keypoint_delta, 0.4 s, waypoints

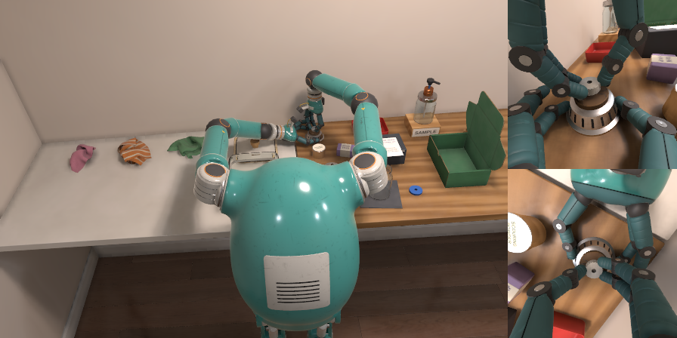R 168 1161 1598, 0 100 -1, -49 1 87, 15, tips 0 -17 144, 12 15 145, -12 17 146. L 161 1196 1598, 92 31 25, 21 14 -97, 78, tips 0 41 146, 12 -69 147, -12 -39 146. Base. Camera 1216, -5 65 76, 100 8 0

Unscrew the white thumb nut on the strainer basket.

R500500504503500526497500469t500519491i500486494m500483493 L500505500496500515503504485t500488499i500500500m500518497 B500500500
